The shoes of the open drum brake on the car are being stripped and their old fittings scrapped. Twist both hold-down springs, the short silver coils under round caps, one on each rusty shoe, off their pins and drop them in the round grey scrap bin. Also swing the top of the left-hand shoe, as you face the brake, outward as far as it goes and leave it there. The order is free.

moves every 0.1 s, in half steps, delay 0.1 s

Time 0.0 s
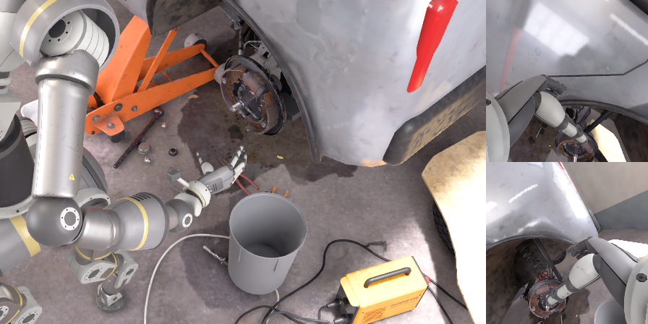C553 R498791474498517598599484504081t513490603i518589604m503590605r489590602l476588586e427742394 L432761600594526477477498403081t513510603i518411604m503411605r489410602l476412586e330783541

hold
R500508500e506500500 L500510500
R499524498499500503500e523496499 L500526500499500503500e496512499
R499534498e530498501 L501538502e494520502
R500530500e526502504 L501530502e495522504
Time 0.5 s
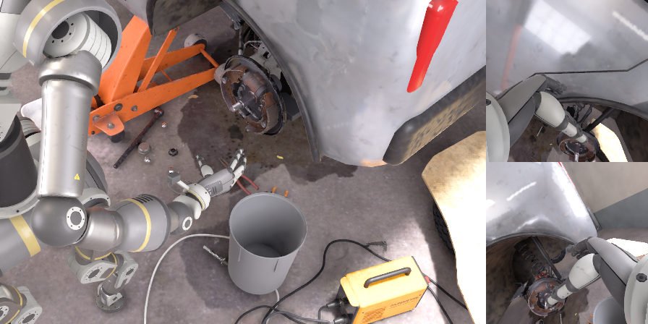C553 R498795474498518598599485505081t513490603i518589604m503590605r489590602l476588586e429742394 L432765600593527477477497403081t513510603i518411604m503411605r489410602l476412586e329784540

R501514502501500497500e521500502 L501516502e495514506
R503498501e515498500 L500500500501500497500e497504503
Re502498499
hold
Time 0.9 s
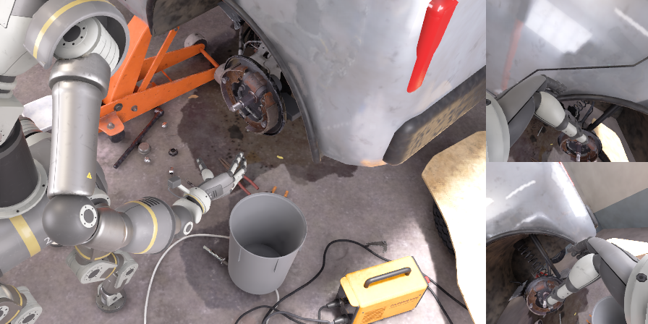C553 R498797474498518598599484504081t513490603i518589604m503590605r489590602l476588586e433742395 L432768600594526477477498403081t513510603i518411604m503411605r489410602l476412586e328787541

R501502502
hold
Rm500499500
Ri498500500m500487500r500493501l500499501
Ri497500500m500460488r500468497l501483506
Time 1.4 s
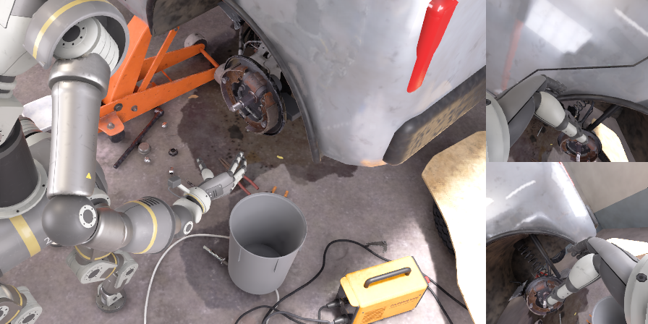C553 R498797474498518598599484505081t513490603i518589604m503589605r489590602l476588586e433742395 L432768600594526477477498403081t513510603i518411604m503411605r489410602l476412586e328787541

Ri496500500m501453471r501447476l505456499
Ri497500500m502463460r502454458l506447476
Ri498500500m502483468r502475461l504463460
Rr500495477
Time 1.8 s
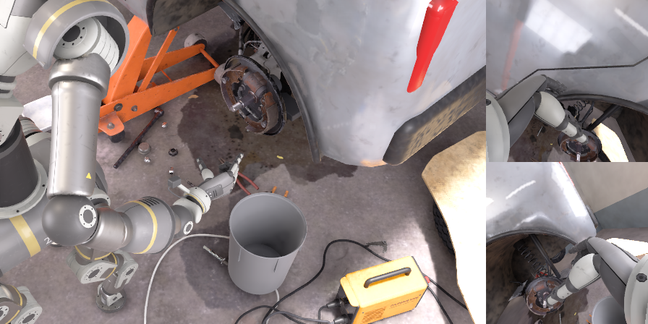C553 R498797474498518598599484504062t513490603i514589604m505539573r491535572l482537577e433742395 L432768600594527477477498403081t513510603i518411604m503411605r489410602l476412586e328787541

Rr500499493l500501485
Rm500500498r500500495l501501495
R500500500502500499500
R501502502504504501500l500500498
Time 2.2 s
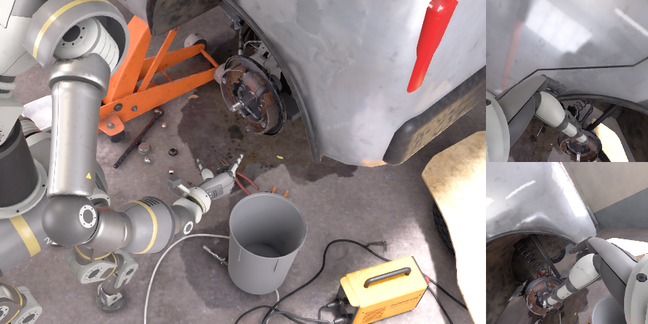C553 R498797474498517598599484504061t513489603i513589604m505536563r491534558l482533552e433742395 L432768600594527477477498403081t513510603i518411604m503411605r489410602l476412586e328787541

R505506503508508504500l500500499e499512504
R508510504514514506500r500500499
R510514505521520508500e488538516
R513520508526526511500e486548523
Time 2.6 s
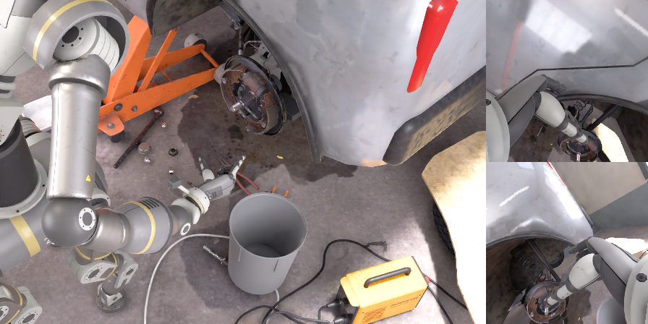C553 R500799475506509599599487495061t513489603i513589604m505537562r492534556l482533550e432745396 L432768600594527477477498403081t513510603i518411604m503411605r489410602l476412586e328787541

R516526516530530514500e486556530
R515536522535534518500e485566538
R516544531538536521500e492574549
R514554544539538525500e495578558
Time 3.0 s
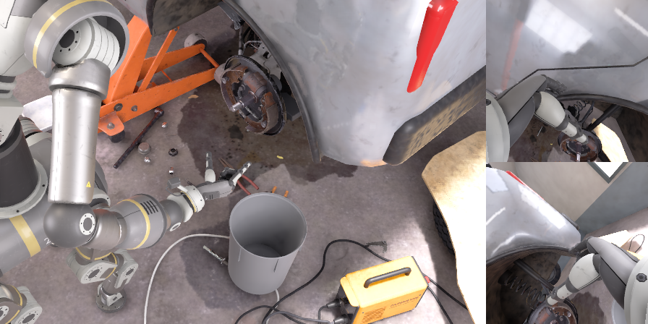C553 R504804479529487595596503471061t513489603i513589604m505537562r492534556l482533550e429757403 L432768600594527477477498403081t513510603i518411604m503411605r489410602l476412586e328787541

R510562560541538529500e495582571
R503570577540536534500e501582582
R497574597537532539500e507578590
R491574616535526544500e514574596
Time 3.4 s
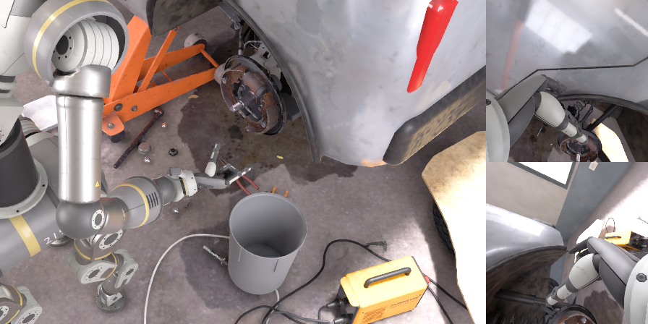C553 R506820495562471573577541451061t513489603i513589604m505537562r492534556l482533550e429779423 L432768600594527477477498403081t513510603i518411604m503411605r489410602l476412586e328786541

R482568636532520547500e518566603
R472558649527512546500e524556608
R462546659523506545500e528544609
R454536661518500543500e530534608
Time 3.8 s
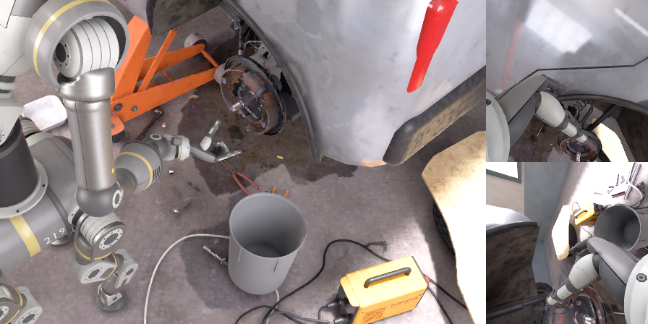C553 R502832522576479561556570455061t513489603i513589604m505537562r492534556l482533550e433790440 L432768600594527477477498403081t513510603i518411604m503411605r489410602l476412586e328787541

R449522659513492540500e531524604
R444510650508488537500e530516593
R443500633506486532500e527508586
R448494615504486526500e523502574
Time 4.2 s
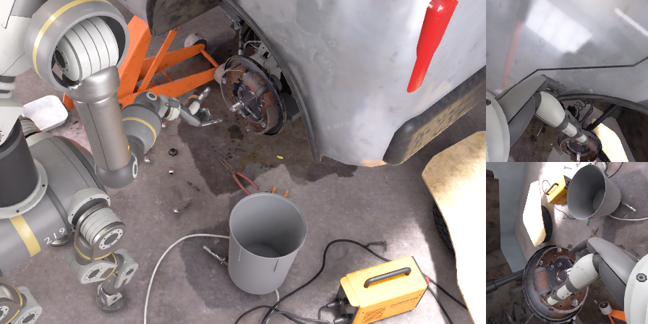C553 R490836556577495564535587464061t513489603i513589604m505537562r492534556l482533550e439795463 L432768600594527477477498403081t513510603i518411604m503411605r489410602l476412586e328787541

R454490594500486521500e522498562
R460490573498486515500e518496549
R471492553499490511500e513496536
R481494531500494506500e507498521
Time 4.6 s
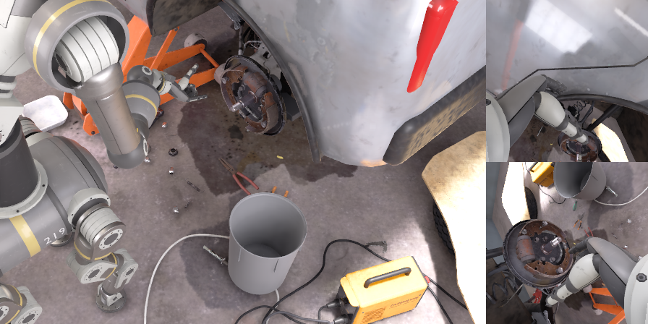C553 R480835575570505571526591468061t513489603i513589604m505537562r492534556l482533550e443795478 L432768600594526477477498403081t513510603i518411604m503411605r489410602l476412586e328787541

R492498513
R499500503500498500500
hold
hold
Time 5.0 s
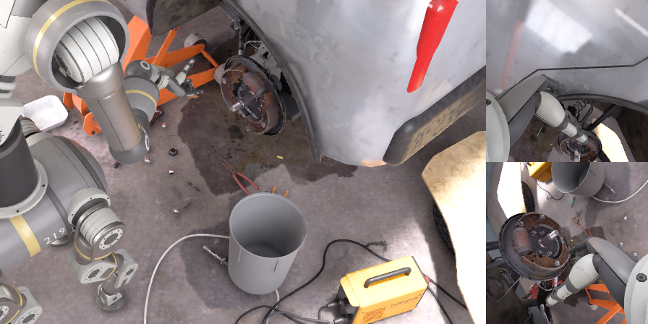C553 R478834578568507573525591468061t513489603i513589604m505537562r492534556l482533550e444795481 L432768600594527477477498403081t513510603i518411604m503411605r489410602l476412586e328787541

R528498521
R553494542500502500500
R562494552e530486556
R561496548498502501500e532482555
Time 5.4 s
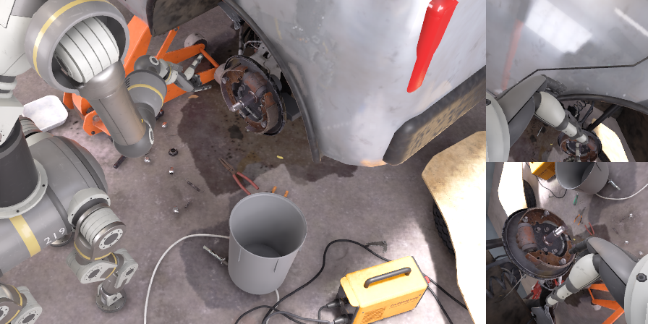C553 R487834586569506572525591468061t513489603i513589604m505537562r492534556l482533550e448793488 L432768600594527477477498403081t513510603i518411604m503411605r489410602l476412586e328787541

R556496545e527482552
R549498541e521482548
R537500532e518484538
R524498524
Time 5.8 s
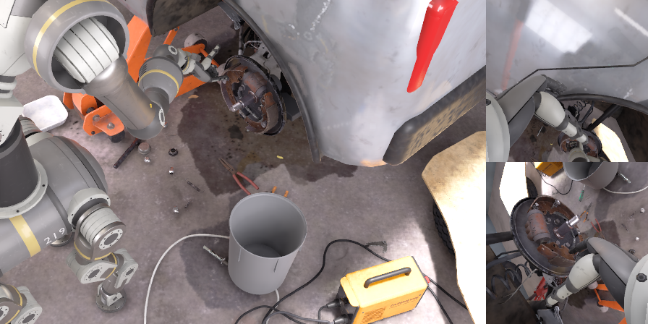C553 R497833594569507572525591467061t513489603i513589604m505537562r492534556l482533550e452790497 L432768600594527477477498403081t513510603i518411604m503411605r489410602l476412586e328787541

R507492517
R493486517
R483490520e502492518
R477500526e507488527
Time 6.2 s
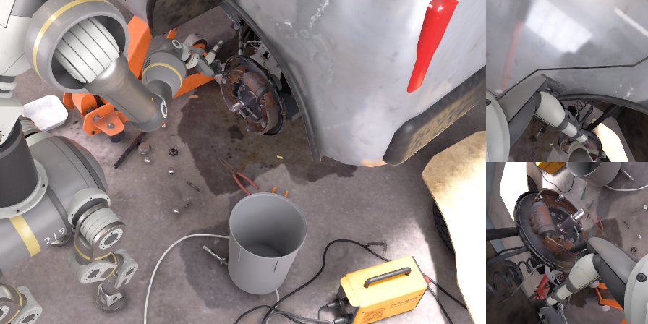C553 R498832598570507571525591466063t513489603i515593603m505537562r492534556l482533550e453788502 L432768600594527477477498403081t513510603i518411604m503411605r489410602l476412586e328787541

R470504532i497496501e506484534
R470504532i497494502e503484535
R480500523i497492503e501488523 L500500500
Ri496490504
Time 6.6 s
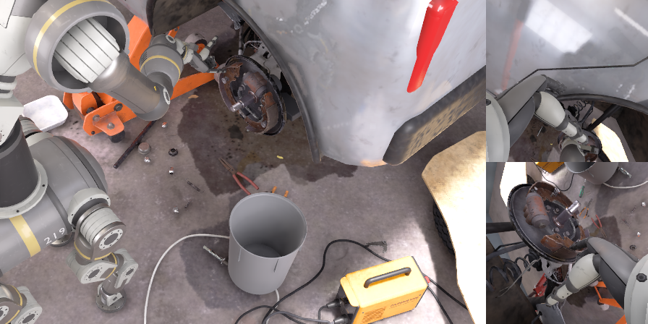C553 R494833602570507571525590466065t513489603i518596601m505537562r492534556l482533550e454786507 L432768600594527477477498403081t513510603i518411604m503411605r489410602l476412586e328787541

Ri493487504
Ri492486504
Ri491485504
R490496509i491484504
Ri491483504
Ri491483504
R490496509t500502501i493483505
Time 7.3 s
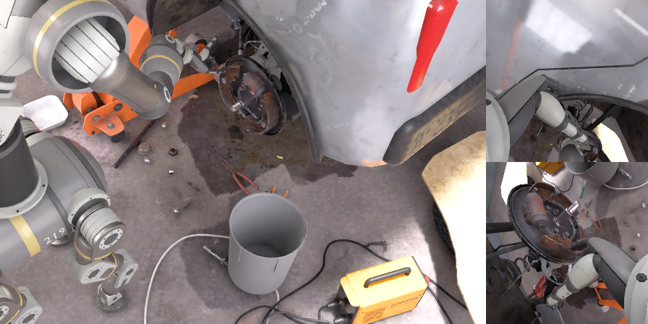C553 R494833602570508571526590465063t513489603i516594602m505537562r492534556l482533550e455785508 L432768600594527477477498403081t513510603i518411604m503411605r489410602l476412586e328787541

R501498496t500505501i496489503e513502488
R506502479t500508501i497493502e521506472
R492504467t500510501i498498501e511514461
R473506460506502505500t500511500
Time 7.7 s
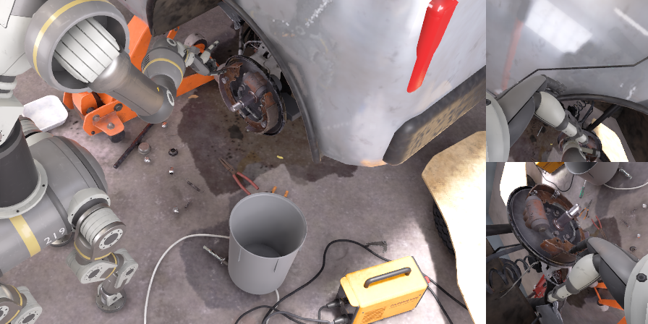C553 R495834599569507572525591467054t513496604i513587604m505537562r492534556l482533550e457786505 L432768600594526477477498403081t513510603i518411604m503411605r489410602l476412586e328787541

R478516469516504516500t500511500
R491524486530506528500t500511500
R498526492537508537500t500511500
R498526492537508539500t500511500e502508468
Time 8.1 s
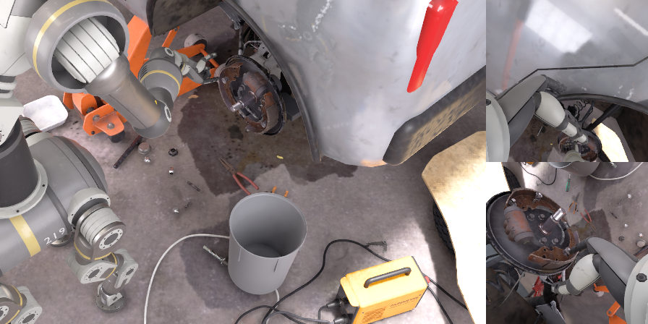C553 R491838594571507570510598480042t513509605i513589604m505537562r492534556l482533550e456789497 L432768600594527477477498403081t513510603i518411604m503411605r489410602l476412586e328787541

R500526494537506537500t500507500e512504471
R500526494537506537500t500505500e512504473
R501526496537506537500t500502500e505504475
R503526495537506537500t500499500e498504480
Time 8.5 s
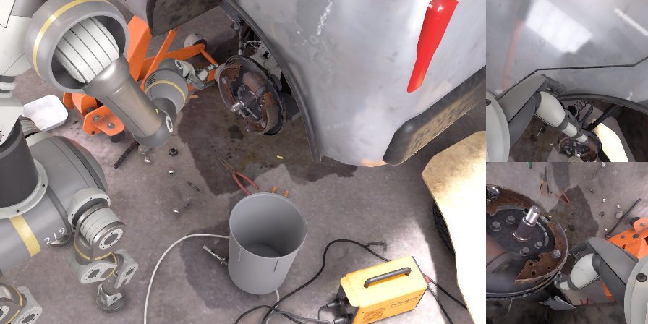C553 R491843592572508569481598508033t513518605i513589604m505537562r492534556l482533550e457791490 L432768600594527477477498403081t513510603i518411604m503411605r489410602l476412586e328787541

R503526497537508537500t500499500e501504483
R506528498535508537500e510500491
R507528502535506537500e513498496
R509524503537506537500e505498503
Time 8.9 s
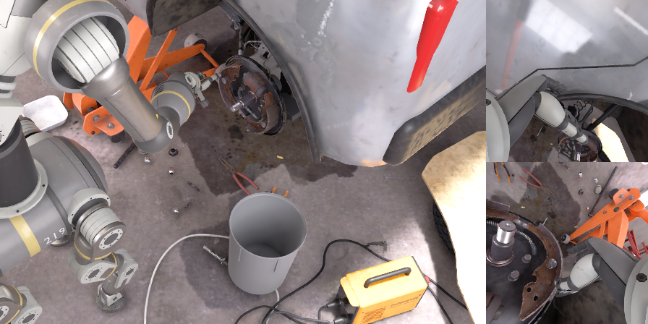C553 R492849592574511567456583535033t513517605i513589604m505537562r492534556l482533550e458791487 L432769600594527477477498403081t513510603i518411604m503411605r489410602l476412586e328787541

R509526503537506537500e490500509
R508524504534506533500
R503516501521504521500
hold
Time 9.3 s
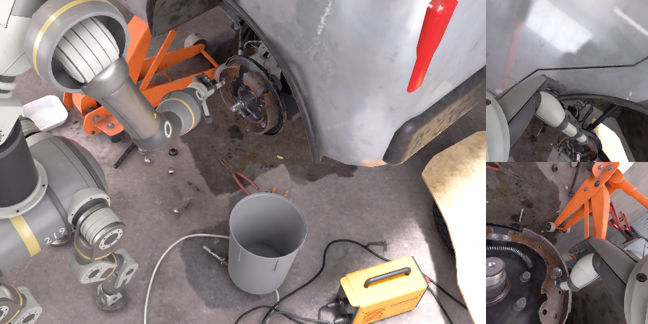C553 R494855593574513566440557556033t513517605i513589604m505537562r492534556l482533550e455791489 L432768600594527477477498403081t513510603i518411604m503411605r489410602l476412586e328787541

Rt500496500i500494502
R500500500500500500500t500508498i500482504m500500499r500500499l500500499
Rt500496500i500495501m500500501r500501500l500499500
Rt499500500i500497500m500500501l500499500
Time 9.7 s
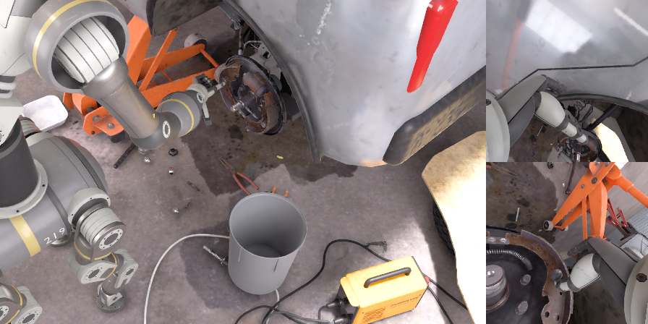C553 R494855592574513566440556557026t513519604i513578607m505537562r492534555l482533550e455791490 L432768600594526477477498403081t513510603i518411604m503411605r489410602l476412586e328787541

Rt500499500i500500498m500500501l500500501
Rt500501500i500493499
Rt500502500i500490499r500499500
Rt500502500i500490500
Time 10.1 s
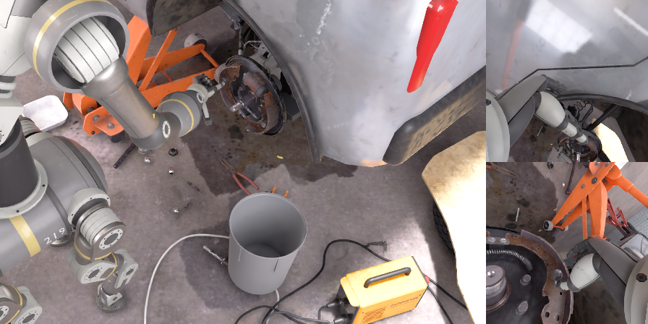C553 R494855592574513566440556557025t513518604i513575605m505537563r492534556l482533550e455791490 L432768600594527477477498403081t513510603i518411604m503411605r489410602l476412586e328787541

R505498503i500489500
R515496508t500502500i500489500
R521496512t500502500i500493500
R519498513t500502500i500495500
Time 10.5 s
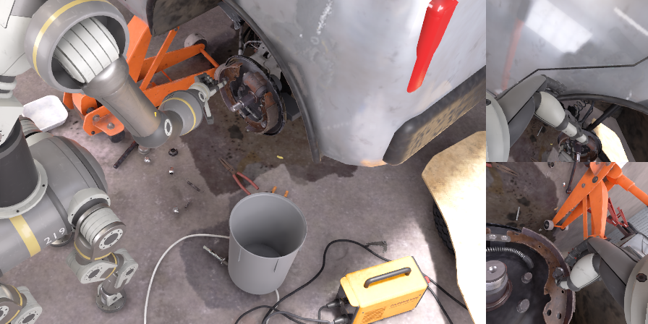C553 R496854594574513566440556557017t513520604i513562605m505537563r492533556l482533551e456791491 L432768600594527477477498403081t513510603i518411604m503411605r489410602l476412586e328787541

R514498510t501506499i501493499m500500499l501500499
R509498508t501518495i502481495m500500497r500500498l501500498
R506500506t500500501i500499500m500500499r500501500l501500500e499498509
Rt499495501i499502501m500500501e495500506
